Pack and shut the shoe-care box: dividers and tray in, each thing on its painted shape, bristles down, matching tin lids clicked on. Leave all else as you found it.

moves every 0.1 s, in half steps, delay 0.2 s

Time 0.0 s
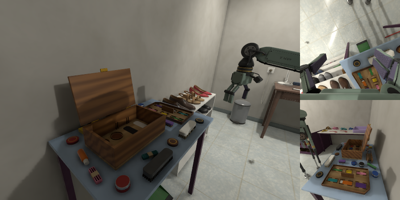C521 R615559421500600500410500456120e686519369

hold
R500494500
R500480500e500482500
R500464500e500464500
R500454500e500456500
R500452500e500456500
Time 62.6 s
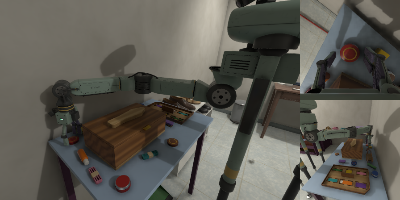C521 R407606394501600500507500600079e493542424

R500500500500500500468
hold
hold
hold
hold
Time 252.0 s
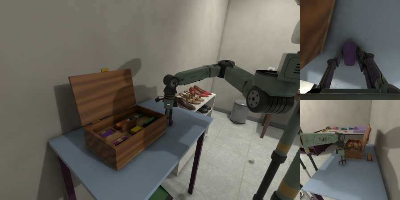C521 R531603442500600500525500597037e616526467

hold
hold
hold
hold
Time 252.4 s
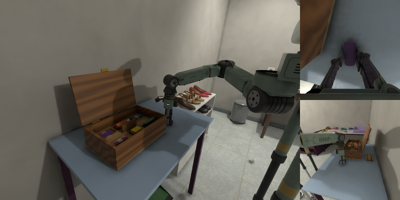C521 R531603442500600500525500597031e616526467

R500482500
R497460500
R492446501500496500500
R483438498502490501500
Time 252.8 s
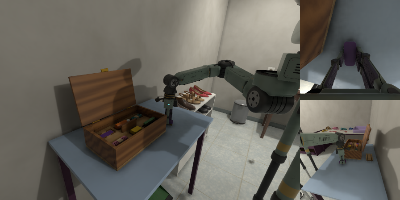C521 R531602442500600500525500597031e616525467

R470420495502484501500
R458404493502478501500
R445408482500474503500
R432426468500470503500
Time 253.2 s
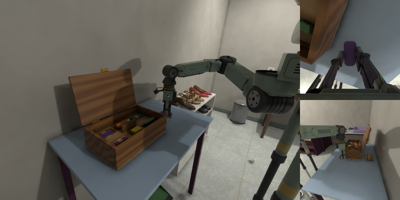C521 R526584441499600501516499599031e612516465

R417452453502464501500
R406476438500462500500
R401494431500460500500
R399502430500460500500
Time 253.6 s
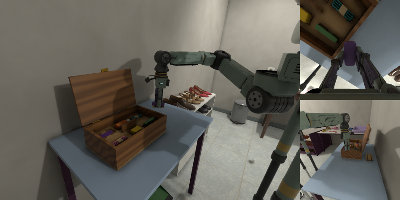C521 R510570433498600500491499600031e593513460

R401508431502462501500
R399508427502460501500
R401510428500460500500
R399510430499460502500
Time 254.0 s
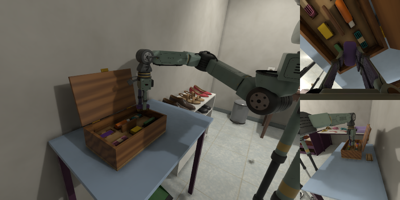C521 R490570420499600500465500594031e575515453

R401514428500460503500
R404518428502462501500
R414524434502466501500
R430532443502472501500
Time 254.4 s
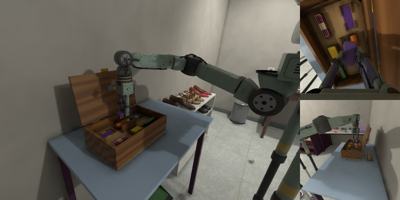C521 R469572404500600499439501579031e553519437

R449532459500478503500
R468528473500486503500
R484516489
hold
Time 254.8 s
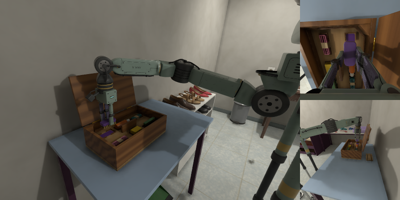C521 R454578391501600499423501564031e539525419

R500502503500500500500
hold
hold
R501518498500498500500
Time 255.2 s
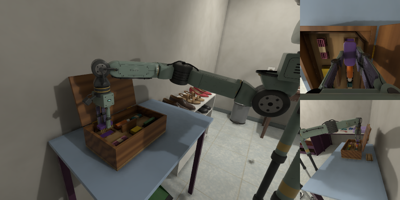C521 R451580390500600500421500561031e537526417

R503536497
R501540498502498501500
R499530502
R500516500500500500500
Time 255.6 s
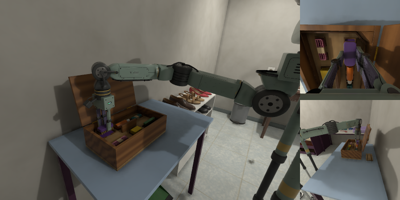C521 R452584389500600500420501561031e537528418

hold
hold
R500502500500500500510
R500502500500500500506
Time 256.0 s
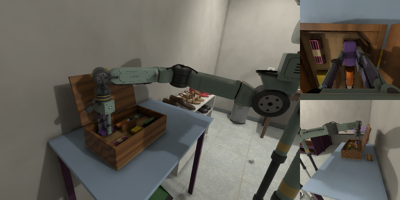C521 R452588389500600500420500560031e537530418

R500500500
hold
hold
hold
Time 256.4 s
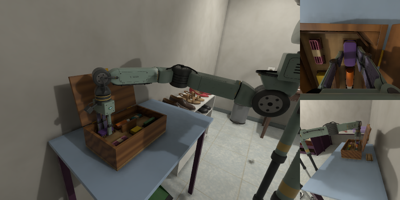C521 R452588389500600500420500560037e537530418

R500470500500500500510
R500438503
R501428508502500504500
R502432520505500507505
R503422534509500511500
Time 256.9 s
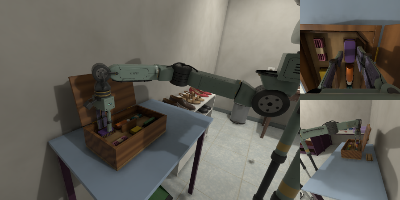C521 R452580390499600500420499560044e538525418

R503402542511500515500
R504392548513500516500
R503388552514500517497
R503390552514500520500
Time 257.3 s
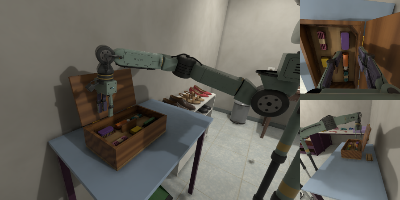C521 R452564396492599506421490560047e542517421

R503392552514502520500
R500388555516502519500e525464508
R497396556514500517500e516476503
R488414561513500516500e513478498
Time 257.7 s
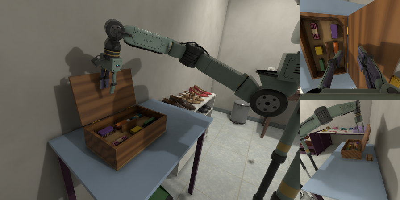C521 R453536409476595518424470558044e551503425

R481430560511500515500e502490494
R478452550509500511500e497502495
R480476536506500508500
R487490521
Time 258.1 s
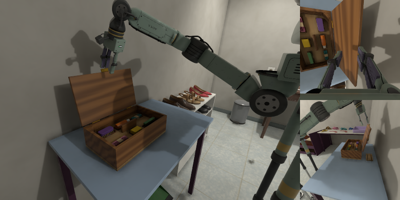C521 R451520420466591525428458555044e552500424

R496498507503500503500
hold
hold
hold
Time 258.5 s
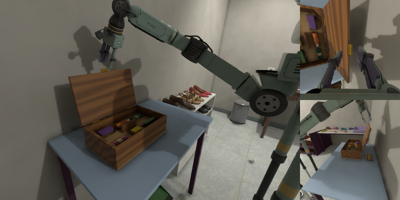C521 R448516425462588528430453554044e552500424

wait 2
R500502497
hold
R500500500
hold
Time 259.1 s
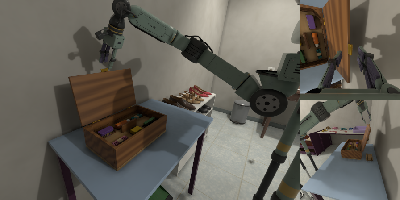C521 R448517425462588528430453554044e552500424

hold
R496518507500500500496
R491534516500502500500
R489540516
R488532511
R492518506
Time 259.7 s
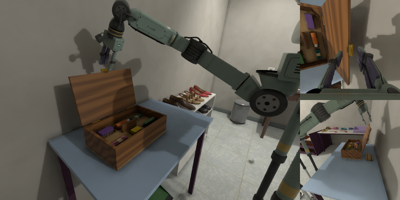C521 R447520427463588528430453554040e552502425

hold
hold
hold
hold
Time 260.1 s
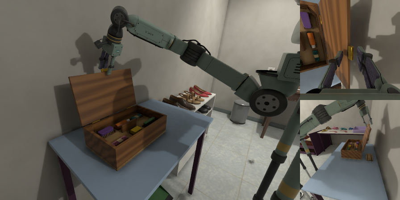C521 R446525428463588528430453554040e551504426

hold
R502498501
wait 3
R500500500500500500482
hold
hold
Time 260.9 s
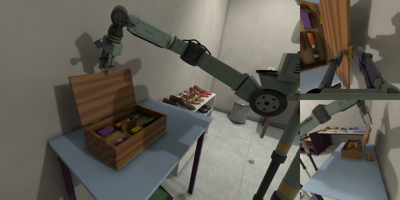C521 R446524428463588528430453554040e551504426

hold
hold
hold
hold
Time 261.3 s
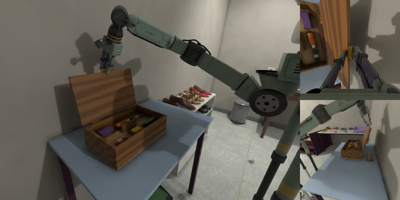C521 R446524428463588528430453554022e551504426

hold
R516496487502500501500
R533494473503500503500
R548494462505500504500e531504540
R556496456505500507500e530510542
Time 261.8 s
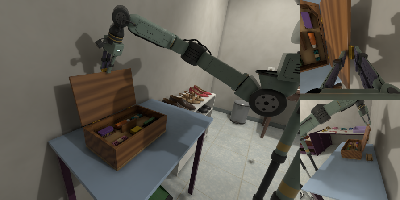C521 R449524426462587530431451554022e554503429

R562502453505500507500e537504540
R562506453503500505500
R563512451503500505500
R564518450505500507500
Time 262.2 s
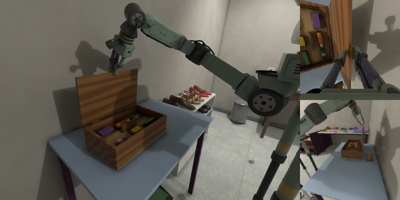C521 R462524416457584533434445551022e562503438

R563524451506500505500
R559530453505500504500
R557538454503500505500
R555542457505500507500e510508513
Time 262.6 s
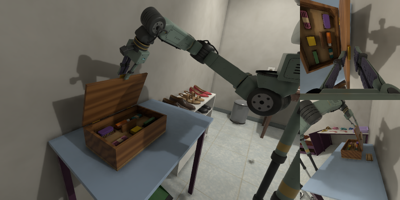C521 R474528406452580537437440549022e568502442

R554546459506500505500
R551552459506502505500
R545558462505502507500
R544562464505500507500
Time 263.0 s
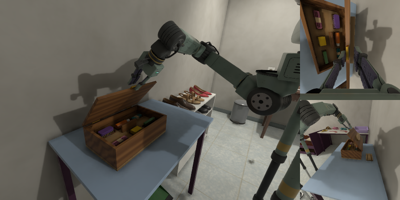C521 R486537397448575540440434546022e571503445

R539564470505500507500
R535568472505500507500
R528566477505500504500
R524562481505500504500e475520492
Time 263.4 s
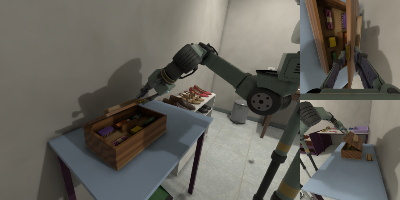C521 R497553389443570544445428543022e568505445

R519556484503500505500
R515552489503500505500
R511546493
R508542494503500503500
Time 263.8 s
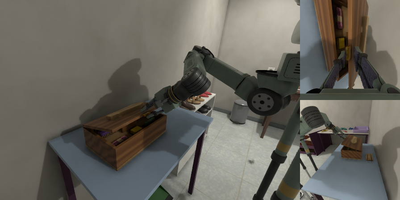C521 R501566385440566546448425540023e563509442

R505538494503500503500
R504534495503500503500
R504530498502500504500
R503526500
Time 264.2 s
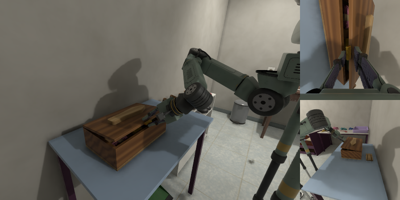C521 R502574384439563547450423539023e559512440

R501522498
R501518498502500501500
R500510500
R500502500
